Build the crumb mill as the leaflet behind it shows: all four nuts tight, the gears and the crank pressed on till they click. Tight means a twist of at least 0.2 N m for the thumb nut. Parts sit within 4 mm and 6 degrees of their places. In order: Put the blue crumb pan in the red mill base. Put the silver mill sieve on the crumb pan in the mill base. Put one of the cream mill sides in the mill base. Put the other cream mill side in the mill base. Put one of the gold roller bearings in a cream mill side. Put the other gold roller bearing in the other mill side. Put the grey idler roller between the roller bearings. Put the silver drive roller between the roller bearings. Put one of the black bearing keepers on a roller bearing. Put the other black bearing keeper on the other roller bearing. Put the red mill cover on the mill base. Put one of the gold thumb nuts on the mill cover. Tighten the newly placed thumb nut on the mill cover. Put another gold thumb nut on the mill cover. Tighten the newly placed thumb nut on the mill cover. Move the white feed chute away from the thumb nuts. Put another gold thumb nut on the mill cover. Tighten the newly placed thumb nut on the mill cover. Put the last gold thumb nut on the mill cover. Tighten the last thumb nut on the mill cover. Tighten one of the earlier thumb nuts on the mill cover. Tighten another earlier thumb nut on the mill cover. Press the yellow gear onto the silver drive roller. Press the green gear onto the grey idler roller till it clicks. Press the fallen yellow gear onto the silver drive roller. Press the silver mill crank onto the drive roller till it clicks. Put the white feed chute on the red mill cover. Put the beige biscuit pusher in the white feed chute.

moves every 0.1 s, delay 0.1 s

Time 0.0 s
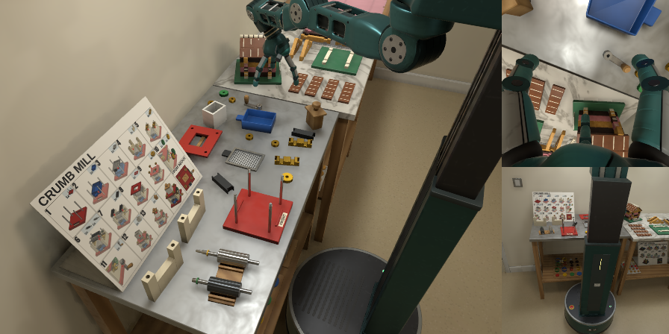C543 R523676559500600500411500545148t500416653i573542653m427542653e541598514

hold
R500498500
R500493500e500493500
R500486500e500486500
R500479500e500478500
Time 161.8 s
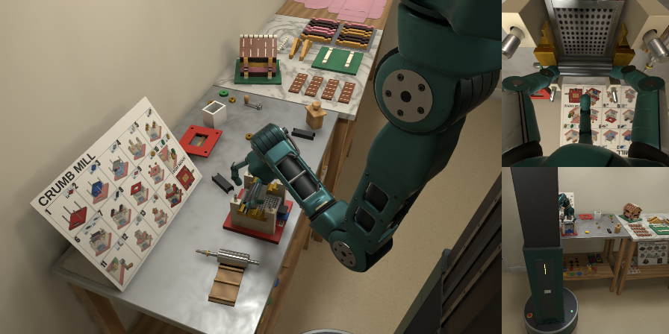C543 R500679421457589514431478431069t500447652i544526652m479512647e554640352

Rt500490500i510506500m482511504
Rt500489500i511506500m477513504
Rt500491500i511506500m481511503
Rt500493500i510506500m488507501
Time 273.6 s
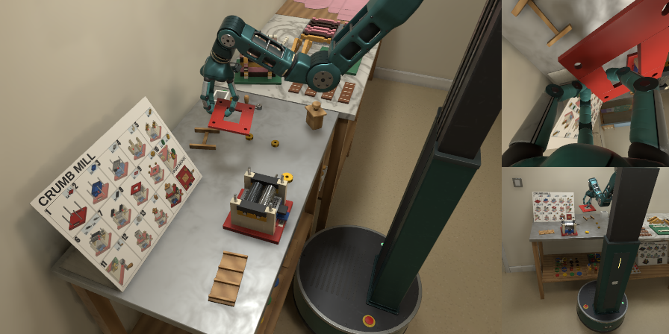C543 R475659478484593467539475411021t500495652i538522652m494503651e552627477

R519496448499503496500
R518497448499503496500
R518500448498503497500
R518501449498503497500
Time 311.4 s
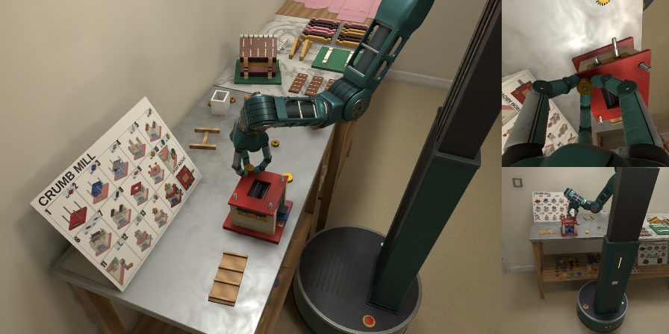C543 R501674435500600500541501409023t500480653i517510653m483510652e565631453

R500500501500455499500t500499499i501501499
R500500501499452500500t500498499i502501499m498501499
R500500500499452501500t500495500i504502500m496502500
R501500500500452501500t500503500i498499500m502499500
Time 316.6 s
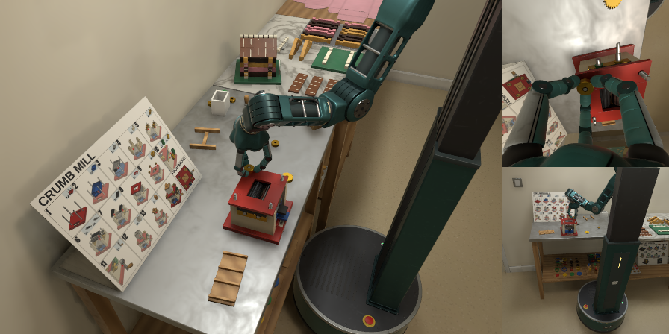C543 R501674435499600500537500407021t500481652i516509652m483510652e563630452

R500499500500481500500t500499500i501501500m499501500
R500499500500464500500t500498500i501501500m498501500
R500500500500455500500t500498500i501501500m498501500
R500500500500452500500t500496500i503502500m497502500
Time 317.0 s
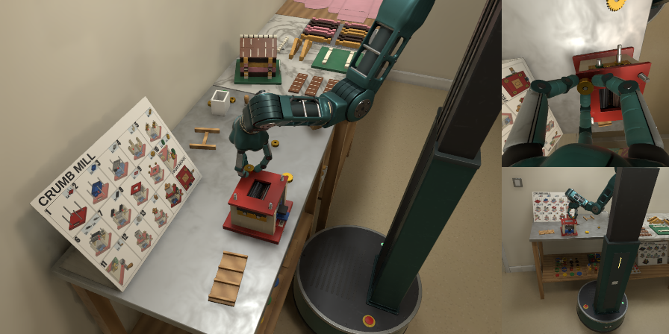C543 R501674435500600500573500432027t500478653i519511653m481511652e569633456

R501500501500452500500t500497500m498501500
R501500501499452500500t500504500i497498500m502499500
R500501501499451500500m504498500
R500500501500458501500t500506500
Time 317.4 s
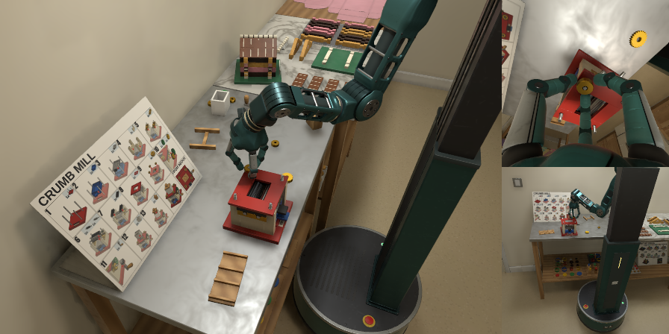C543 R501674435501600500599499489028t500478653i519511653m480511652e575636462

R500500500500492501500t500501500m504498501
R500501500500529500500t500504498i496498498m503498498
R501501500500546499500t500508496i491495495m509495495
R500500500500549500500t500512495i487492493m513492493
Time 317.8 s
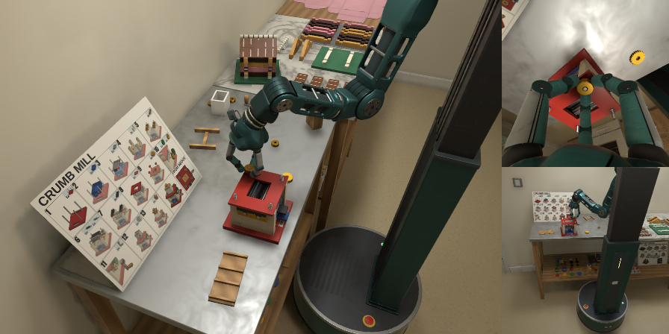C543 R501674435500600500597500476022t500481653i516509652m483510652e574636461

R500499500500549500500m513493493
R500499500500549500500t500511495
R500499500501549500500
R500499500501545500500
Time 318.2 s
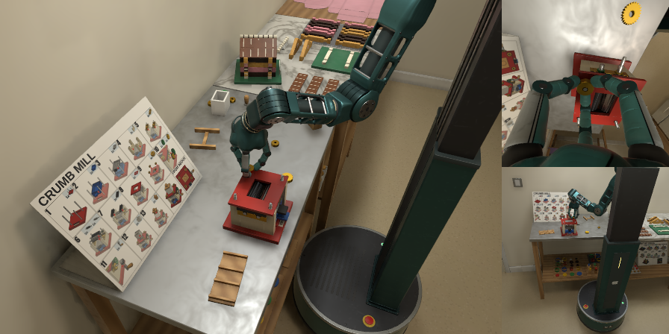C543 R501674435500600499563500423021t500482652i516509652m483510652e566632454

R499499500500528500500
R499498500500510500500
hold
hold
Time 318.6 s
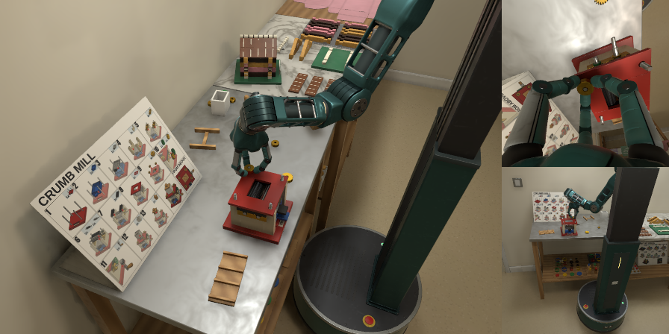C543 R501674435500600500533500406021t500482652i516509652m483510652e563630452

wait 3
R499498500
hold
hold
R499498499500498500500t500505498i493496497m506496497
R498498499500493500500t500499500i499500500m501500500
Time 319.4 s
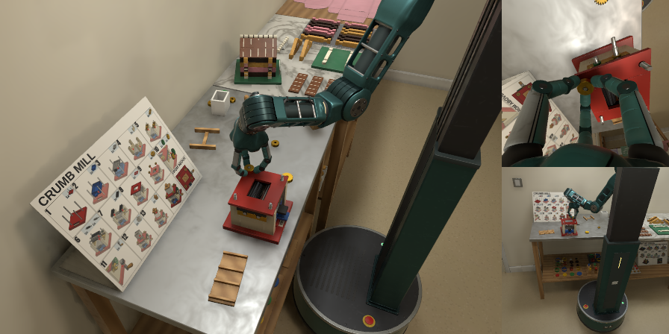C543 R501674435500600500534500406021t500482652i516509652m483510652e563630452

R498499499500479500500i501500500m499501500
R499499499500464500500t500499500i501500500m498501500
R501500500500455500500t500499500i500500499m497502500
R501501501499452500500t500498500i500500499m497502500
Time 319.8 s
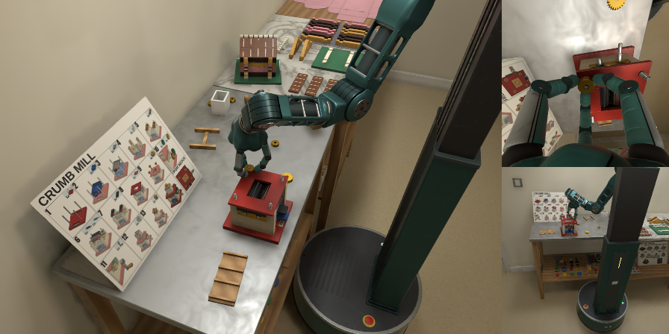C543 R501674435500600500567500426026t500479653i520511653m482510652e568633456

R500501501499452500500t500496500i502501499
R500500501500452501500t500504500i499500500m501499501
R500500501500452501500t500506500i499500500m503498501
R500500500500458500500i500500501
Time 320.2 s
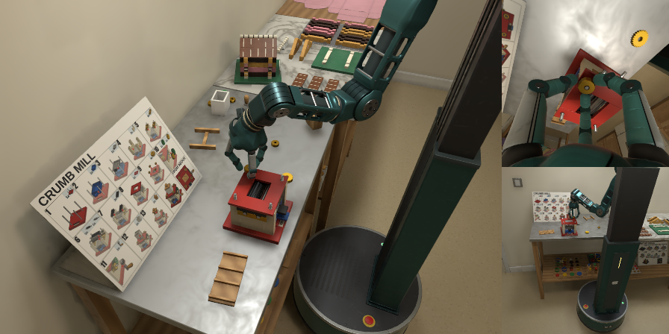C543 R501674435500600500600500498026t500481653i520512653m481511653e575636462

R500500500500492500500i501500500m505497500
R501501501500528500500t500503499i497498499m503498499
R501501500500546500500t500507497i492495496m508496496
R500500500500549500500t500511495i487492494m512493494
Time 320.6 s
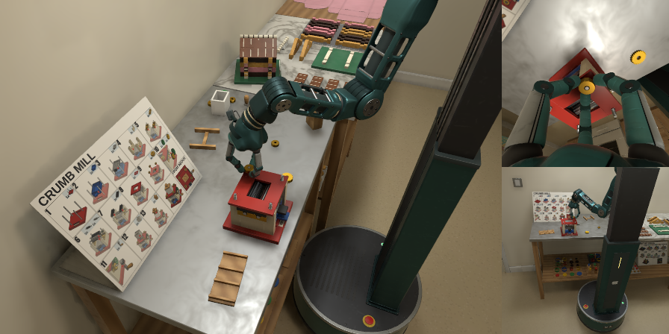C543 R501674435500600500597500476023t500482653i519511652m484509653e574636461

R501500500500549500500t500513494i486492493m512493493
R501500500500549500500
R501499500501549500500
R501499499501545499500t500509496i490494496m508495496
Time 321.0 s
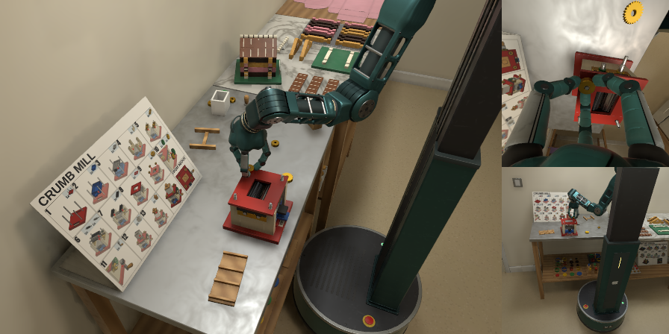C543 R501674435499600499563500423021t500483653i519511652m485509652e566632454

R501499499500526499500t500503499i497498499m503498499
R501499499500504499500t500499500i501500500m499500500
R501499498500481500500t500499500m499501500
R501500499500464500500t500498500i501501500m498501500
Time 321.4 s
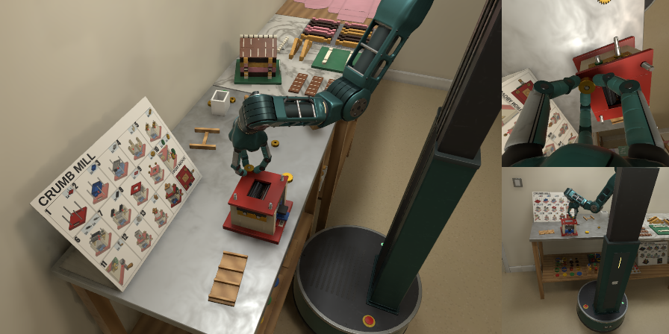C543 R501674435500600500541500409024t500481653i520512653m484509652e564631453

R501500500500455500500i502501500m498501500
R500500500500452500500t500494499i504502500m496502500
R500500500500451500500t500494499m496502500
R500500501500451500500t500505499i497498500m502499500
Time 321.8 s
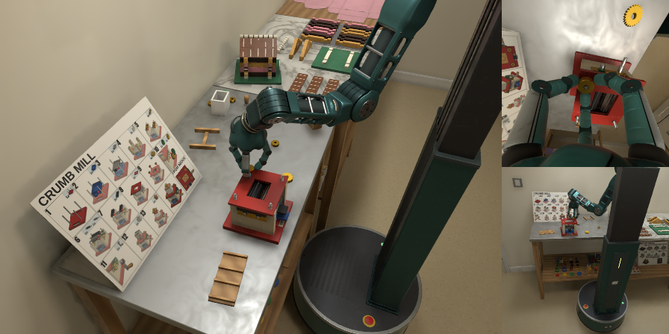C543 R501674435500600500589500455031t500477653i523513652m481511652e572635459

R500500501500452500500t500505500i491495500m504498500
R500500501499459500500t500505500i490494500
R500500501499492501500t500505500i495497500m504498500
R500500500500528501500t500502499i496498498m503499499
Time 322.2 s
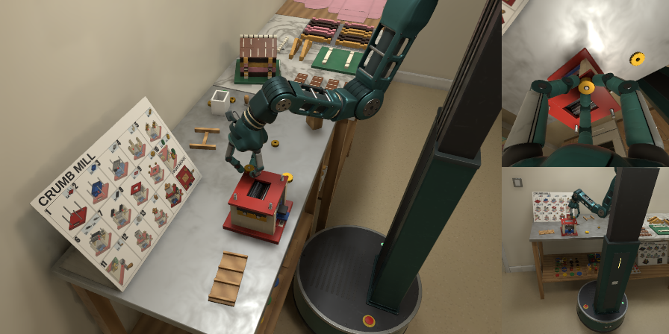C543 R501674435500600500600500510023t500481653i518510654m482510653e576637463

R500501499500546500500t500506497i492495495m508495496
R500501499500549500500t500509495i487493492m513493493
R499500499500549500500t500511495i485492492m514492493
R499499499500549500500
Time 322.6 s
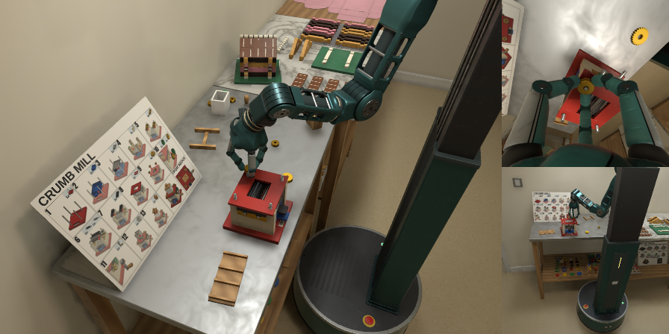C543 R501674435500600499582500443021t500482652i517510652m484509652e571634458

R500499499501549500500t500510496
R499499499501546499500t500507497i490494495m509495495
R499499499500527499500t500503499i496498499m503498499
R499499499500504500500t500499500i501500500m499500500
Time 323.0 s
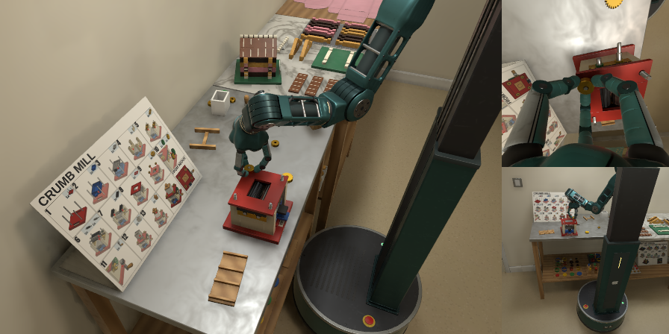C543 R501674435500600500538500407021t500482652i517510653m484509652e563630452

R500499499500481500500m499501500
R500499499500464500500t500498500i501501500m498501500
R500500500500455500500i501501500m498501500
R500500500500452500500t500497499i503502499m496502500
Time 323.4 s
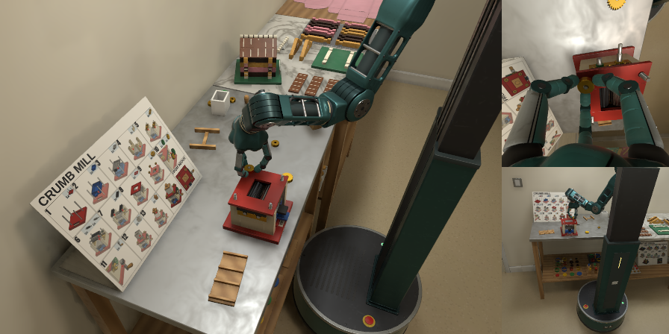C543 R501674435500600500567500426026t500479653i520511653m482510652e569633456

R500500501500452500500i503502499
R500500501500452500500t500503500i496498499m502499500
R500500501500452500500t500503501i495497500m504498500
R500500501500458501500t500504500i492495500
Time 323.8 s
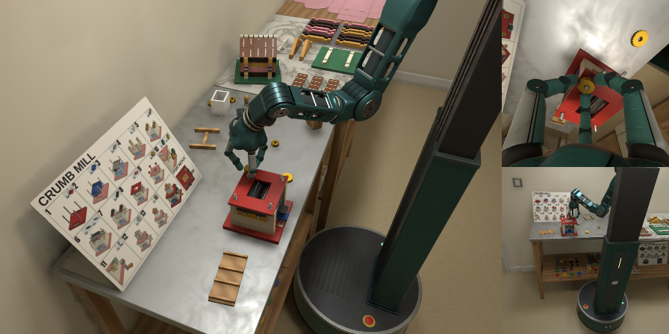C543 R501674435501600500599499490028t500479652i520512652m481511652e575636462

R500500500500492501500t500505500i501500500m504498500
R500500500500529500500t500501500i498499499m501499500
R500501499499546500500t500504498i492496496m507496497
R500501500500549500500t500508496i487492494m511494494
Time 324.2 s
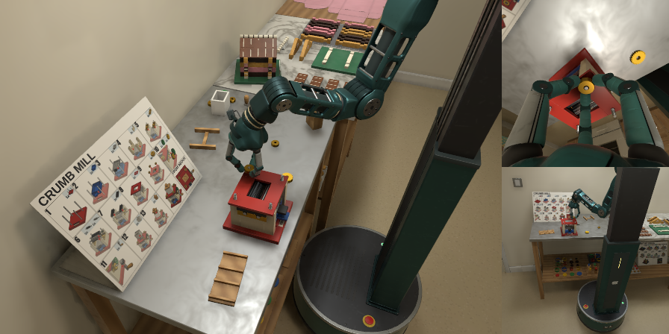C543 R501674435500600500599500485024t500481653i519511653m483510653e574636461

R500500500500548500500t500511495i485491492m513493493
R500500500501549500500t500510495
R500499499501549500500i486492493
R500499499500545500500t500507496i490494495m509495495
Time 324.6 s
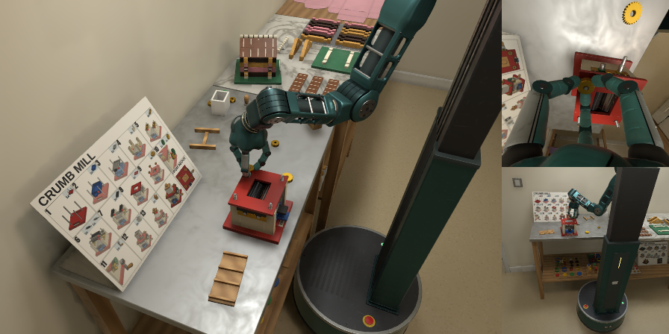C543 R501674435499600500556500417021t500482652i517510652m484509652e566632454

R499499499500527499500t500503499i496498499m503498499
R499499499501504499500t500500501i501500500m499500500
R500499499500481500500t500499500m499501500
R500500499500464500500t500498500i501501500m498501500
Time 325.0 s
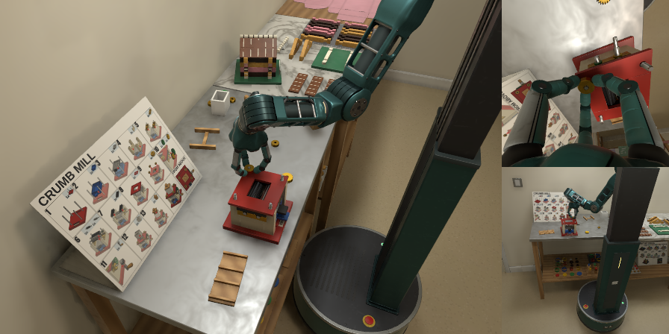C543 R501674435500600500541501409024t500480653i519511653m483510652e564631453

R500500500500455499500t500498499i501501499m497502500
R500500500500452500500t500497499i503502499m496502500
R500500501500451500500
R501500501500451500500t500502500i498499500m502499500
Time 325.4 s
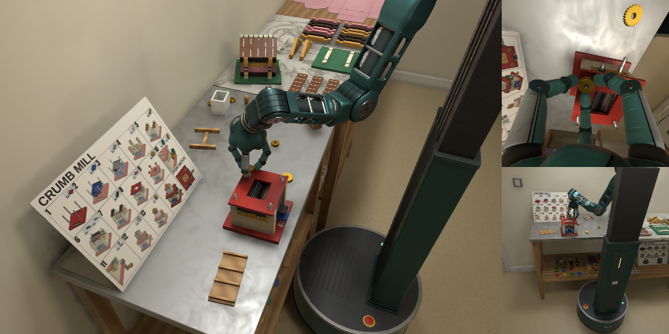C543 R501674435500600500589500454030t500477652i521512652m480511652e572635459

R501500501499452500500t500505501i492495501
R500500501499459501500t500506501
R499500501500492501500i499499500m503498500
R500500500500528500500t500501499i497498498m501500500
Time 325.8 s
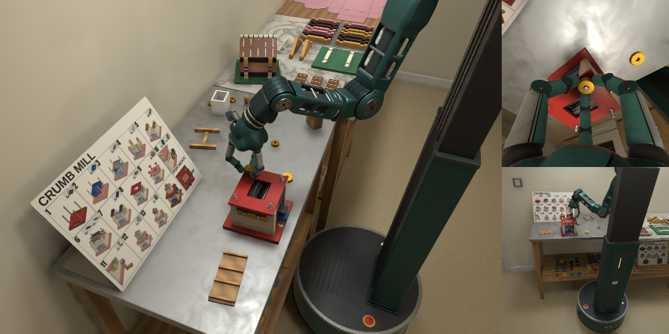C543 R501674435500600500599500514024t500481653i518510654m482511652e575637463

R500501499500546500500t500505497i492495495m506496497
R500501499500549500500t500509496i487492494m511494495
R500500499500549500500t500511495i484491492m514492493
R499499499500549500500
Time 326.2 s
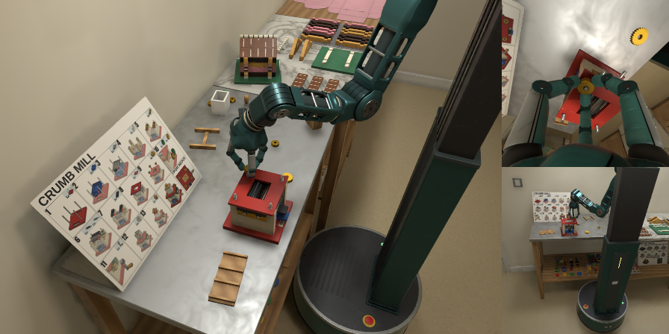C543 R501674435500600499587500451021t500482652i517510652m484509652e571634458

R499499499501549500500m512493494
R499499499501546500500
R499499499500529500500
hold
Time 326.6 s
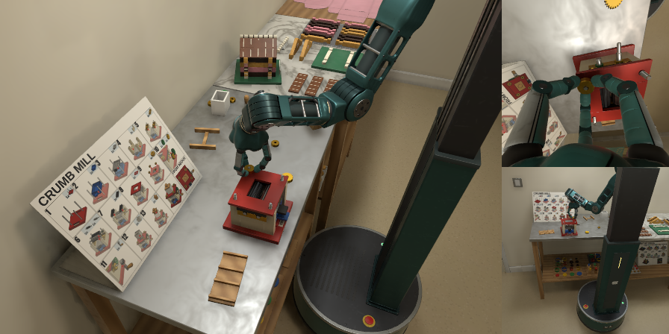C543 R501674435499600500537500407021t500482652i517510652m484509652e563630452

hold
hold
R499499498500498500500t500505498i492496497m506496497
R500500498500494500500t500500499i499500500m501500500
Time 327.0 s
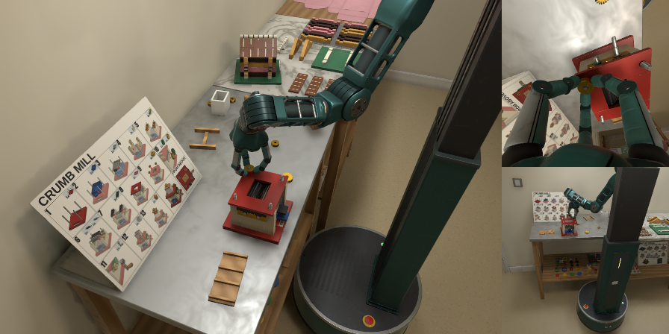C543 R501674435500600500534500406021t500482652i517510652m484509652e563630452

R500500498500479500500t500499500i501500500m499501500
R500500499500463499500t500499500i501501500m498501500
R500500500500455500500t500499500i501501500m498501500
R501500500500452500500t500498499i502501499m497502500
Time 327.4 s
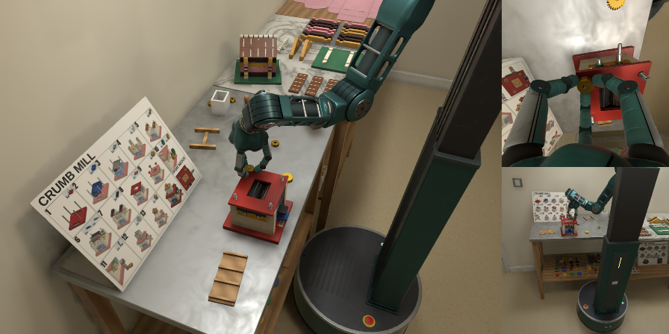C543 R501674435500600500567500426026t500479653i519511653m483510652e569633456

R501500501500452500500t500497499i503502499
R500501501500452500500t500503500i496498499m502499500
R500501501500452500500i496498500m503498501
R500500501499458501500
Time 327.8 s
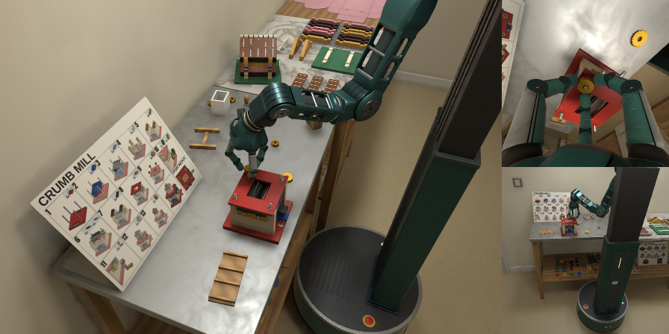C543 R501674435501600500599499489027t500479652i519511652m481511652e575636462

R500499500499492501500t500499500i501501500m504498500
R500500500500529500500t500502499i497498499m503499499
R500501499500545500500t500506497i491495496m508496496
R500500499500548500500t500511496i487492494m512493493
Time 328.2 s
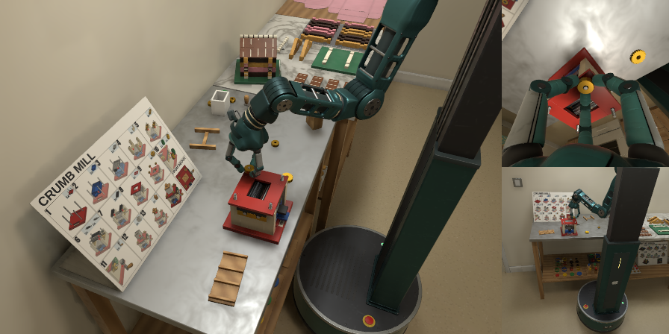C543 R501674435500600500597500477023t500480652i518510652m484509652e574636461

R500500500500549500500t500511496i486492493m513492493
R499499500500549500500t500511495
R500499499501549500500
R500499499501546500500t500508497i490494495m509494495
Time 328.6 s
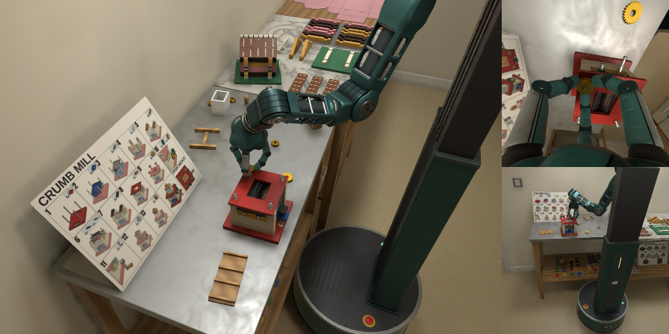C543 R501674435499600499564500423021t500481652i517510652m485509652e566632454

R500499500501527499500t500503499i497498499m503498499
R500499500500504499500t500499500i501500500m499500500
R500499499500481499500t500499500i501501500m499501500
R500500500500463500500t500498500i501501500m498501500
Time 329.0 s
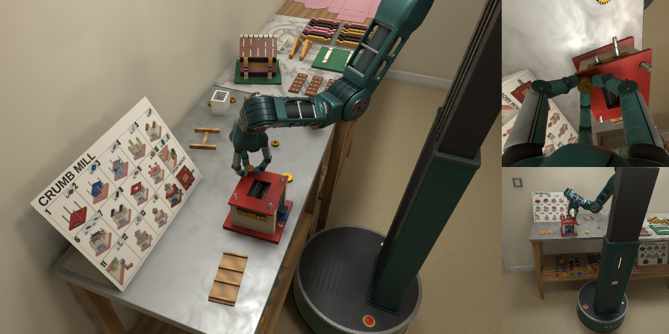C543 R501674435500600500541500409024t500479653i518511653m484509652e564631453

R501500500500455500500t500498500i502501500m498501500
R501500500500453500500t500497500i503502500m496502500
R500500501500452500500
R500500501500451500500t500504500i497498500m502499500
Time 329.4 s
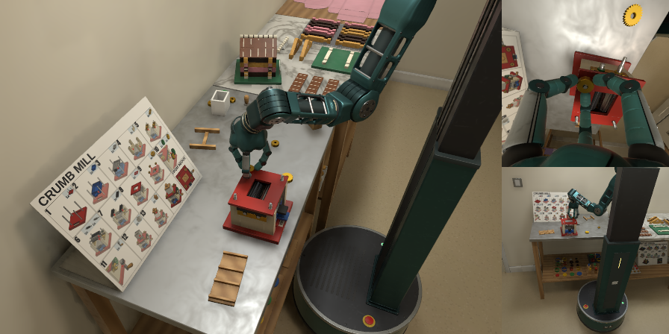C543 R501674435500600500589500454030t500476653i521512653m481511652e572635459

R500500501499451500500i495497500
R500500501499458500500t500506500
R500500501500492501500t500506499i499499499m504498500
R500501500500529501500t500502499i496498498m502499499
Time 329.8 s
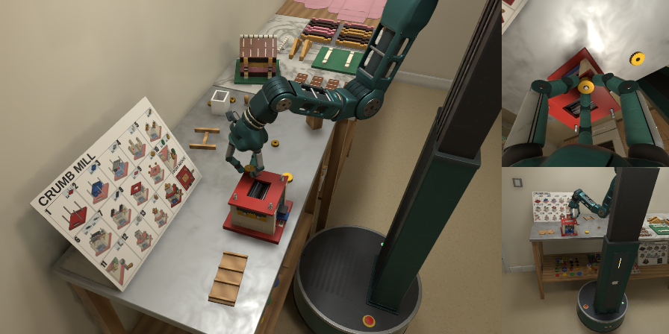C543 R501674435500600500599500515025t500481653i519511653m482510653e576637463

R501501499500546500500t500506497i491495496m508495496
R501500499500549500500t500509496i487492494m512493494
R500500500500549500500t500512495i485492493m513493493
R500499500500549500500
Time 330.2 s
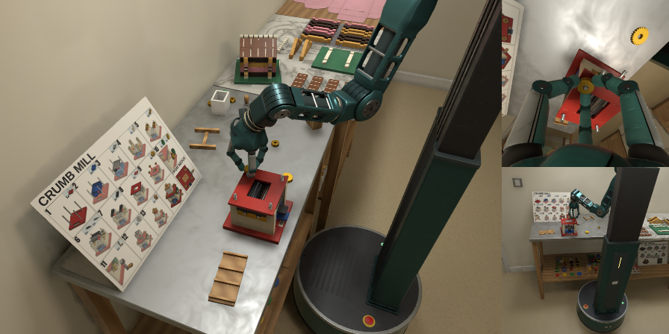C543 R501674435500600500587500451021t500481653i517510652m485509652e571634458

R500499499500549499500
R500499499501545499500t500508496i490494495m509495495
R500499499501526500500t500503499i497498499m503498499
R500499499500504500500t500499500i501500500m499500500
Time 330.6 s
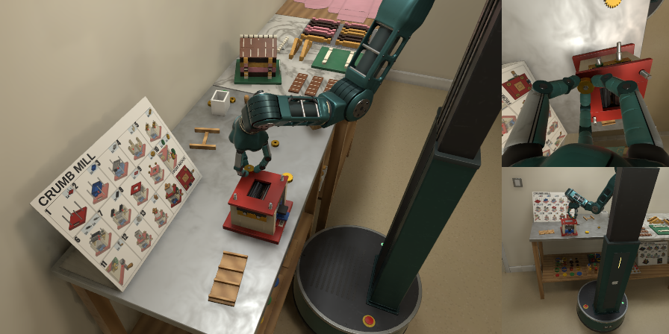C543 R501674435500600500537500407021t500481653i517510652m484509652e563630452

R500499499500481499500t500499500i501501500m499501500
R501500499500463499500t500499500i501501500m498501500
R501500500500455500500t500499500i502501500m498501500
R500500500500452500500t500496499i504502499m496502500
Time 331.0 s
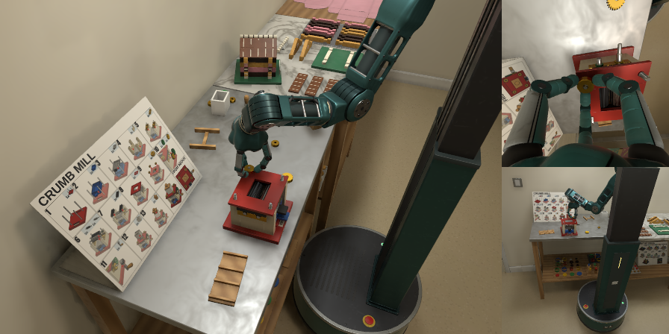C543 R501674435500600500573500432027t500478653i519511653m482510652e569633456

R500500501499452500500t500495499i503501500m496502500
R500500501499452500500t500505499i497498500m502499500
R500500501500452501500t500505500i493496500
R500500501500458501500i495497500
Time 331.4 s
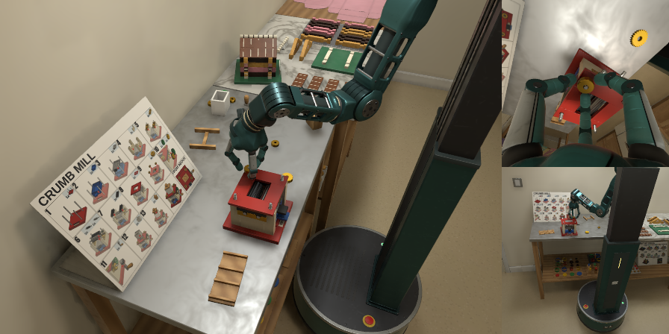C543 R501674435501600500599499490028t500478652i520512653m481511652e575636462

R500500500499492500500t500499500i500500499m504498500
R500500500499528500500t500501500i498499499m501500500
R500501499500546500500t500505498i492496497m505497498
R499500499501549500500t500510496i487493494m510494494
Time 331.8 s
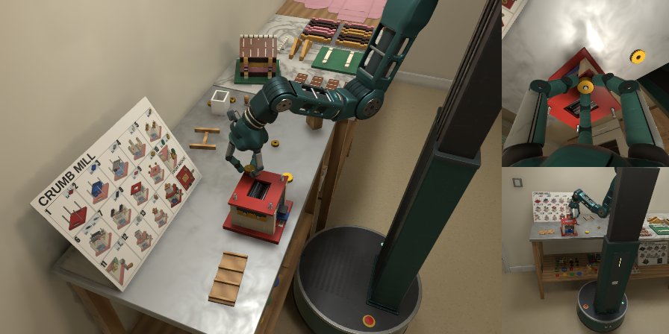C543 R501674435500600499597500476023t500480653i518510652m483510652e574636461

R499500500501549500500t500512495i485491493m513492493
R500499500500549500500
R500499499500549500500
R500499499501545500500t500508497i489494495m509495496
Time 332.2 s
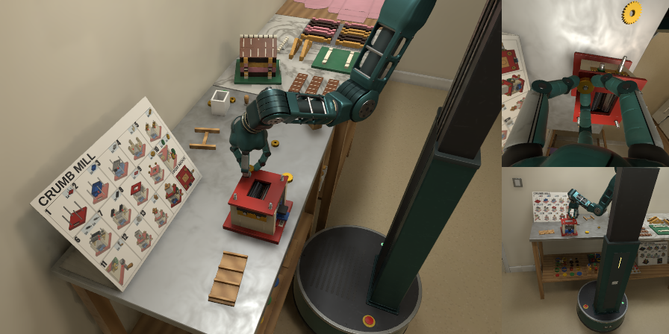C543 R501674435500600499556500417021t500481652i517510652m485509652e566632454

R500499499501526500500t500503499i496498499m503498499
R500499499501504499500t500499500i501500500m499500500
R500499500500481499500i501501500m499501500
R500500500500464499500t500499499i501501499m498501499
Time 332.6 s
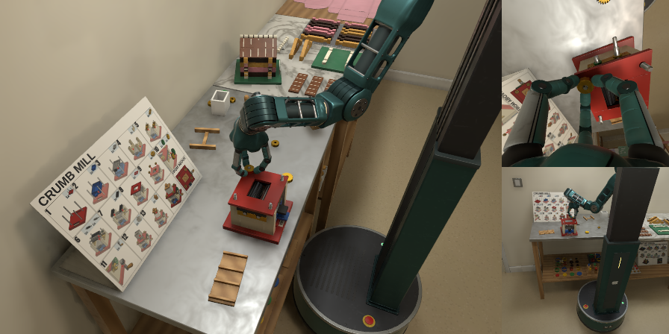C543 R501674435500600500547500412025t500479653i518511653m484509652e564631453

R501500500500455500500t500498499i502501499m498501499
R501500500500452500500t500497500i503502500m497502500
R500500501500452500500t500497500
R500500501499452500500t500502500i498499500m500500501
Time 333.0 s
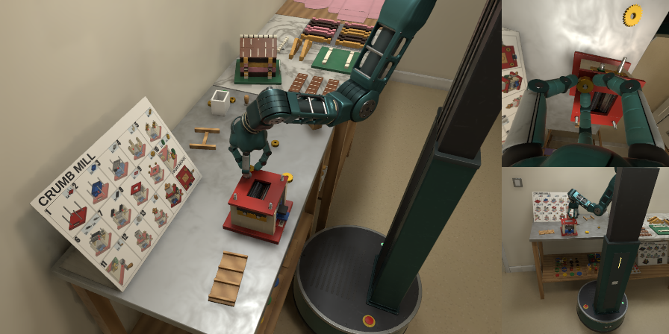C543 R501674435500600500589500455030t500476652i521512652m481511651e572635459

R500500501499451500500t500504500i496497500m502499501
R500500501500458501500m503498501
R500500500500493501500t500504500i498499500m504498500
R500500500499529500500t500504500i500500499m504497500
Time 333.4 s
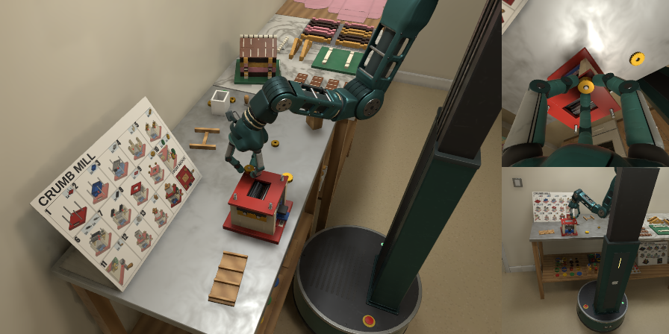C543 R501674435500600500600500509025t500480652i519511653m482510653e576637463

R500501499500545500500t500501500i497498499m503498499
R500501500500548500500t500505497i491495496m507496496
R500500500500549500500t500509495i486492493m511494493
R500500500500549500500t500511495i485491493m512493493
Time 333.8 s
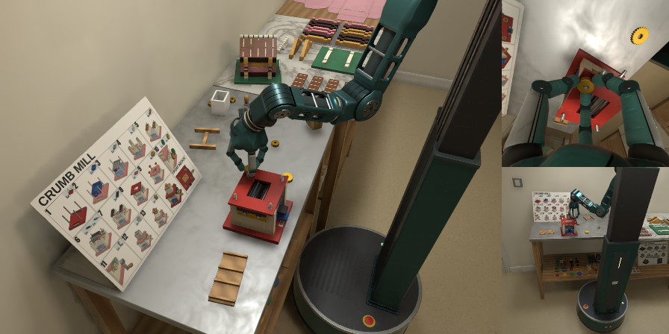C543 R501674435500600499587500451022t500481652i518510652m484509652e571634458

R500499500501549500500
R500499500501546499500i487492493
R500499499501528499500
R500499500500510500500i487492493
